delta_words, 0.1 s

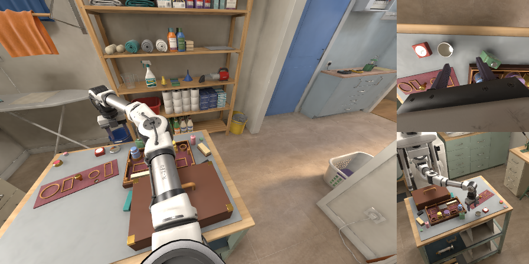R -416 449 540, 0 100 0, 87 0 50, 60. Base. Camera 569, 0 62 78, 100 0 0

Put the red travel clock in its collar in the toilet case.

R right 0 B501532500
